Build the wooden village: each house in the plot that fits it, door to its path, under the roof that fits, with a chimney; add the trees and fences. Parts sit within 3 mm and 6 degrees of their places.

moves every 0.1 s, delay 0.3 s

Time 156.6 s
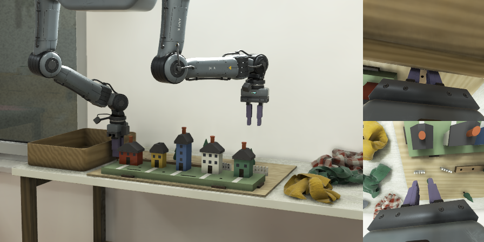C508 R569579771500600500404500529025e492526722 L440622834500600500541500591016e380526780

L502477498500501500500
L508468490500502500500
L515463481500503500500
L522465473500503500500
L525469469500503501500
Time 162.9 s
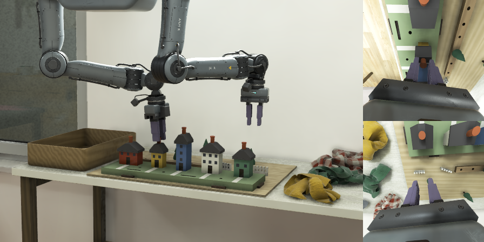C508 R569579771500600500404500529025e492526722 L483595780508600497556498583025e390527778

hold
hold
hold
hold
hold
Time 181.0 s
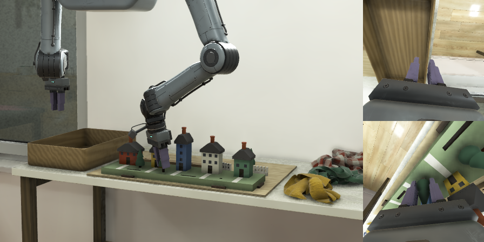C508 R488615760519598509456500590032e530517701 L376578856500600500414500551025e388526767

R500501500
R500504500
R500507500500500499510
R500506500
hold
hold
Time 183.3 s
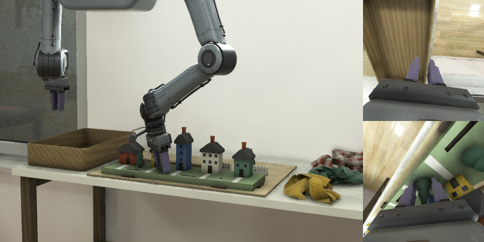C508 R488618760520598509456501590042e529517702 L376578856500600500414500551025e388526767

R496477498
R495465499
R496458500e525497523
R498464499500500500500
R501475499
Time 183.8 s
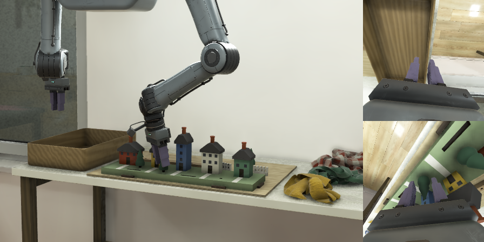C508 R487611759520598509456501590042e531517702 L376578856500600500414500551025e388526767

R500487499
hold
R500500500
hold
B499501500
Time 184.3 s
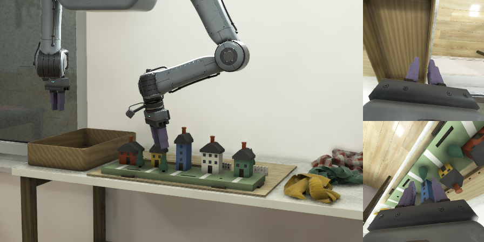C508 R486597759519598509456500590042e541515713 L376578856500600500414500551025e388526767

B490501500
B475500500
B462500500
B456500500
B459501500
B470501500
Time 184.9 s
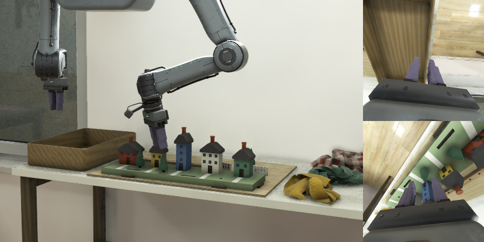C508 R484597756520598509456500590042e539515710 L375578852500600500414500551025e386526762

hold
hold
hold
hold
hold
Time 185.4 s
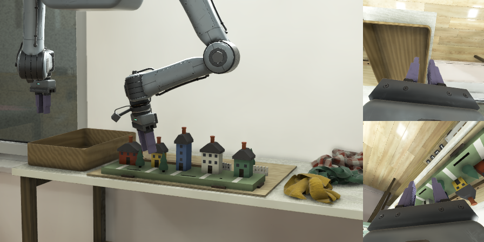C508 R476597737519598509456501590042e532515693 L366579834500600500414500551025e379526746

hold
hold
R507492504500497500506
R516484509500493500500
R528479516500490500500
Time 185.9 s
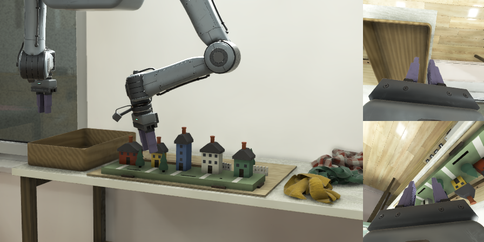C508 R477597739520598509456500590042e532515694 L367578836500600500414500551025e379526747

R534477519500488500500
R533480518500489500500
R529484517500490500500
R527486517500491500500
R528488518501491500500
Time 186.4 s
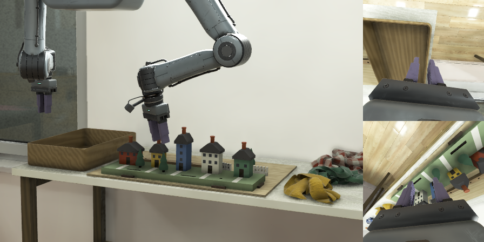C508 R490587746518598512442500582048e539508682 L367578836500600500414500551025e379526747

R529491517501492500500
R530494515501492500500
R533495519501491499500e436512488
R539497521500490499500e436518508
R544499523500488499500e434523529
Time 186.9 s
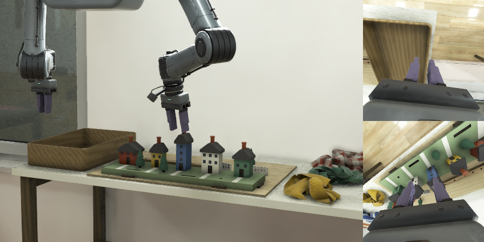C508 R503581753515598514430500571048e521507662 L367578836500600500414500551025e379526747

R546503523500487500500e442525547
R545507525500487500500e462524559
R546509526500486500500
R545511525500486500500
R545513525500486499500
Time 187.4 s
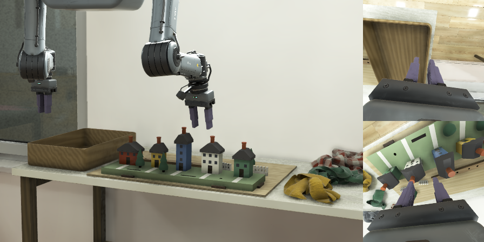C508 R524580764512598518416500555048e484518672 L367578836500600500414500551025e379526746

R545515524500486499500
R545516523500487499500
R543518523500487500500
R541522522500487500500
R534523519500488500500
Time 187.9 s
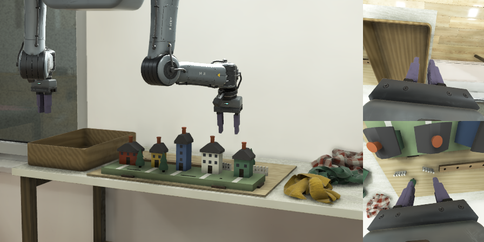C508 R549587777506598520405500530048e488526702 L367578836500600500414500551025e379526746

R520522511500492500500
R507518505500496499500
R501511501
hold
R500500500500500500500
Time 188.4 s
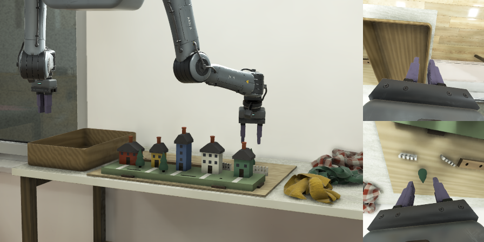C508 R569599788501598521400499509048e511524714 L367578836500600500414500551025e379526746

R499500500
hold
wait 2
R500517504
R500533508
R501538509
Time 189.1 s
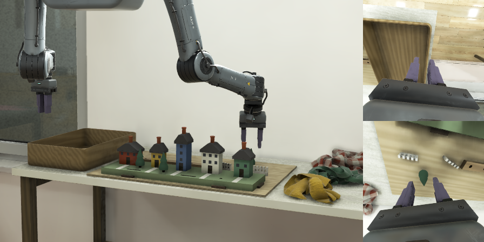C508 R569602788502598521400500507048e513524714 L367578836500600500414500551025e379526747

R501535508500500500475
R501523504
R500511502
hold
hold
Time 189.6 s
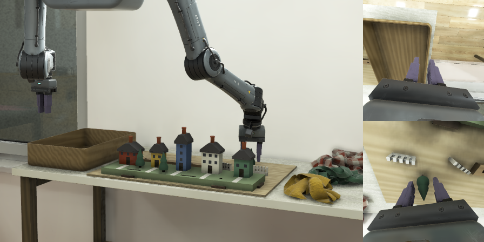C508 R569617792501598520400500507048e520522719 L367578836500600500414500551025e379526746

hold
R500500500
hold
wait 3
R501500500
hold
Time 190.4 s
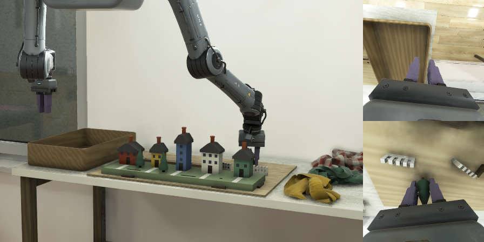C508 R569620792501598521400500507032e521521721 L367578836500600500414500551025e379526747

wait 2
R499489498
R496477494
R489470483
R483466472
R481466465
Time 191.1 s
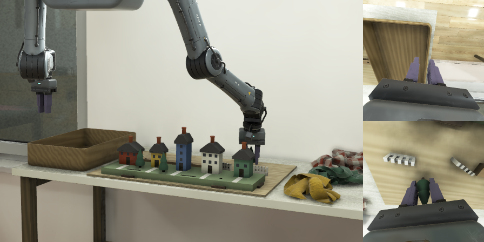C508 R569617792502598521400500507032e520521720 L367578836500600500414500551025e379526747

R480467464
R478469463
R477471461
R477475459
R476480457
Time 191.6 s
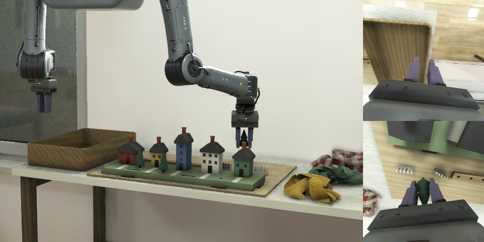C508 R559598776502598521400500507032e504526704 L367578836500600500414500551025e379526747

R475489456
R474501455e464492480
R476517459e475488458
R480532466e487485448
R486541475
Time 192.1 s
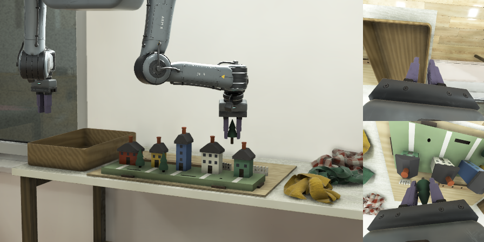C508 R546588753502598521400500507032e480525700 L367578836500600500414500551025e379526747

R491544483
R495537491
R498526496
R500513500
R500504501
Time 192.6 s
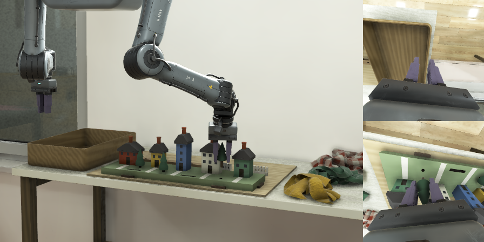C508 R537607738501598520400500507032e474519679 L367578836500600500414500551025e379526747

hold
R500500500
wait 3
R500503500
R500507500
R500509500501500500500
R500508500
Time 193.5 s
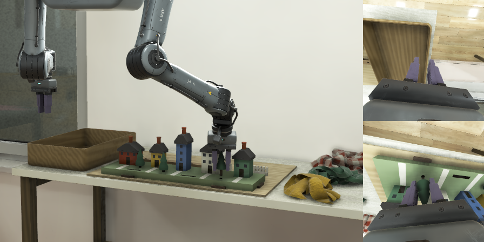C508 R537612738501598520400500507032e476519677 L367578836500600500414500551025e379526746

R499505500
hold
R500500500
hold
R500501500
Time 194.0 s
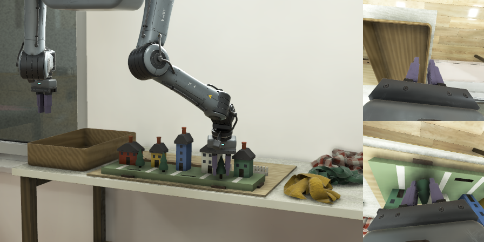C508 R537616738501598521400500507032e477519677 L367578836500600500414500551025e379526746

R500505500
R500508500500500500510
hold
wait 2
R500501500
hold
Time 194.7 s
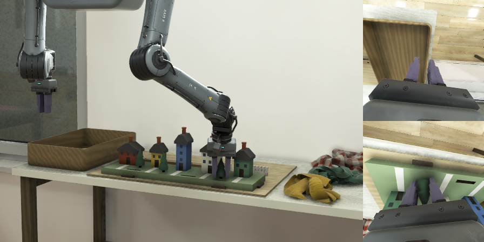C508 R537618738501598521400500507032e478519677 L367578836500600500414500551025e379526746

hold
hold
hold
hold
R500488497
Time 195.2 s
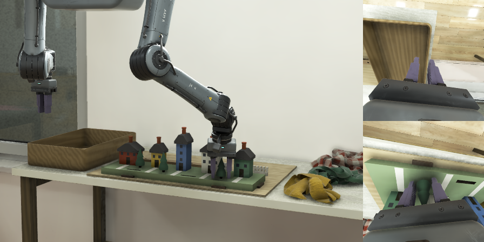C508 R537618738501598521400500507042e479519677 L367578836500600500414500551025e379526746

R500474495500500500528e487496497
R501460496e483496501
R502451500
R507448506
R512452513e507513530
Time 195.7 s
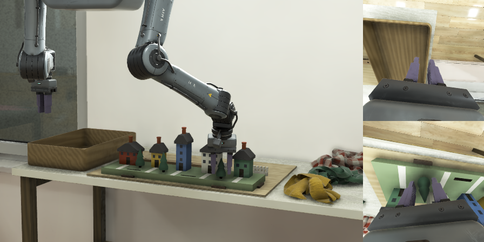C508 R537613737502598521400500507042e476518677 L367578836500600500414500551025e379526747

R517466518499501501500e526515526
R520480520e538512517
R522486521499501500500e552506500
R525493527499502500500e566501491
R532503533498503501500e571497499
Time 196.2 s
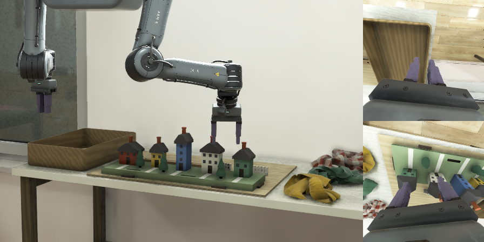C508 R542588741502598521400500508070e476522686 L367578836500600500414500551025e379526746

R535512536497505501500e564495513
R535520536496507501500e547497524
R532528533496508501500
R530533531495510501500
R527536528493512501500
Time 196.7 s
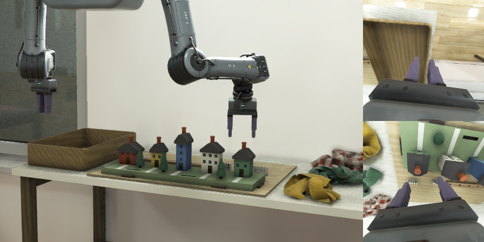C508 R558587757502598517401500513070e509522687 L367578836500600500414500551025e379526746

R524539525492514502500
R517536517493513502500
R508529508495509501500
R501520502498505500500
R499509501
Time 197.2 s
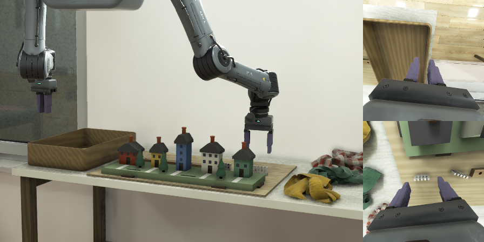C508 R574606772501600505406499534070e527520707 L367578836500600500414500551025e379526746

R499502501
hold
hold
hold
hold
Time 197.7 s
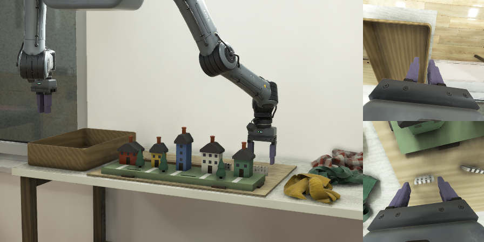C508 R577614775500600500409500542070e530518714 L367578836500600500414500551025e379526746

R499512501
R499522501500501500475
R499519501
R500510500
hold
hold
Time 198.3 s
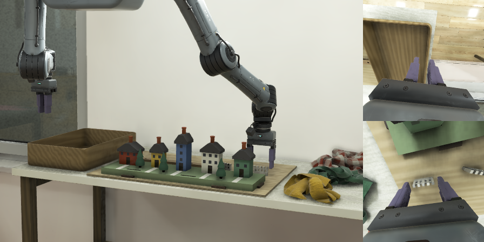C508 R576619775500600500410500543070e531517717 L367578836500600500414500551025e379526746

hold
hold
R498490501
R493479502
R478474504
R463474507
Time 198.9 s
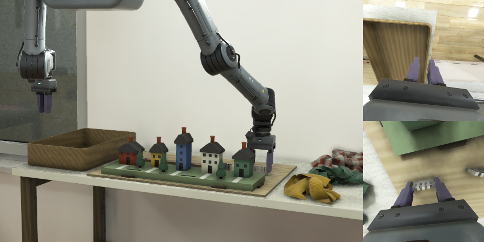C508 R576621775500600500410500543054e531517717 L367578836500600500414500551025e379526747

R454479509
R451483509
R450486510
R449488510500499501500
R449489510
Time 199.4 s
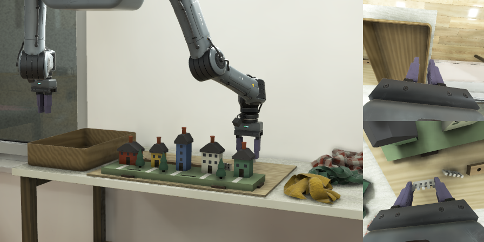C508 R562609778501600501410500543054e520522710 L367578836500600500414500551025e379526747

R450490510
R450490510
R449490510
R449490510
R450490510
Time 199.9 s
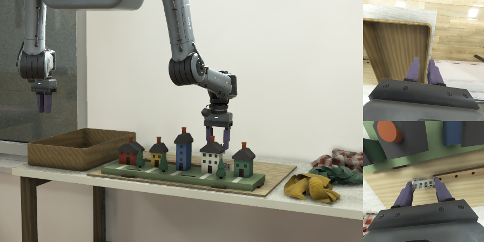C508 R534602784500600500409500542054e505526706 L367578836500600500414500551025e379526747

R450489510500499500500
R449489509
R450490507
R450489504
R450488499
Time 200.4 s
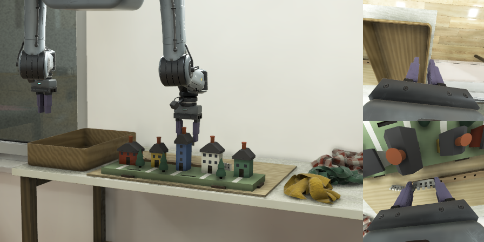C508 R507596790500600500409500542054e497526704 L367578836500600500414500551025e379526746

R451488492
R455488481
R461489472
R470495463
R477504458
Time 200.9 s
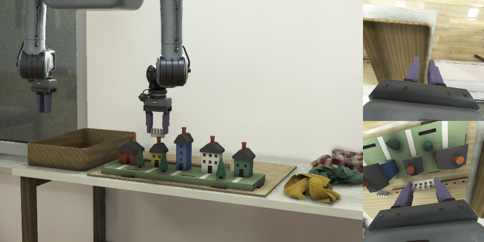C508 R479590791500600500409500541054e494526704 L367578836500600500414500551025e379526747

R484521463
R489537474
R494546485e523499513
R497547492e517500519
R499538496500499501500e509501516
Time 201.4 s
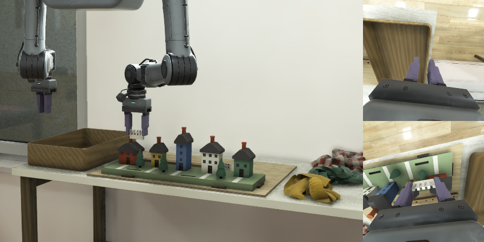C508 R462591772500600500409500541054e501525693 L367578835500600500414500551025e379526747

R500526498
R500514500500500500500
hold
hold
hold
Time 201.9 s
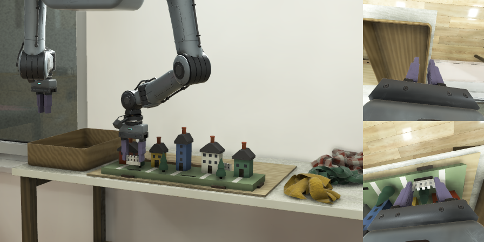C508 R461613767500600500409500541054e510525700 L367578836500600500414500551025e379526746

hold
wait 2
R501501500501500497500
R501502499502500495500
R501503499502500494500
R501503499502500495500
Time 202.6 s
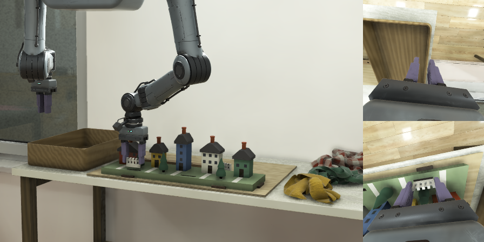C508 R460614768500600500409500541054e510525701 L367578836500600500414500551025e379526747

R501503500
R500504499
R498503499
R496501499
R497501500497500505500
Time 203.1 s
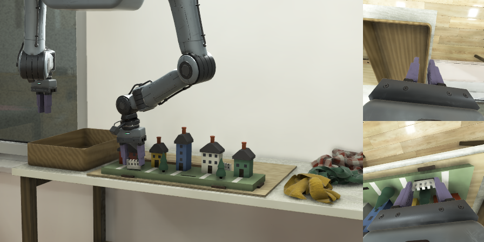C508 R461615767509600503409506541054e513524705 L367578836500600500414500551025e379526747

R499502500495500509500
R501504499496500506500
R501505499499500502500
R501504500
hold
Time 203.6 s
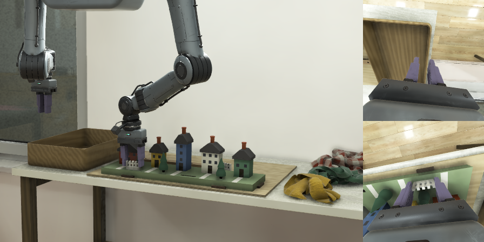C508 R460616767502600500409502541054e509525702 L367578836500600500414500551025e379526747

hold
hold
R500500500500500500510
hold
hold
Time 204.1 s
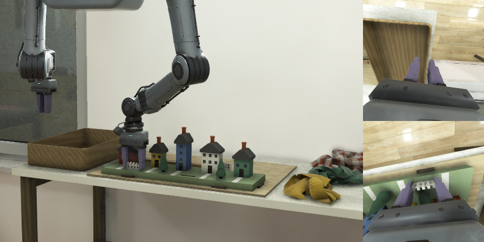C508 R461618767500600499409500541054e509525702 L367578836500600500414500551025e379526746

hold
hold
hold
hold
hold
R500498500
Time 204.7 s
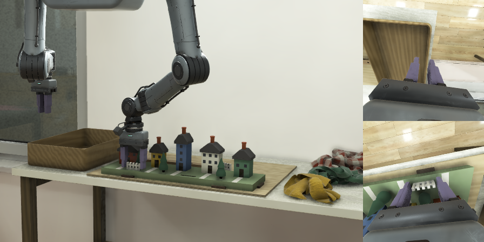C508 R461618767500600499409500541064e509525702 L367578836500600500414500551025e379526747

R500488500
R500476500500502500460
R501466500500509500460
R502460501500515500460
R504457501500518500461
R508457502500519499500
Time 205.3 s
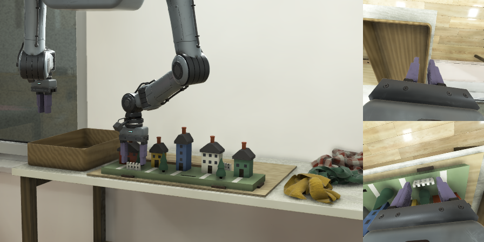C508 R461612767500600499409500542064e508525699 L367578836500600500414500551025e379526747

R513460504500519499500
R518462506500519500500
R525466507500519500500
R530471508500519500500
R535477509500519500500
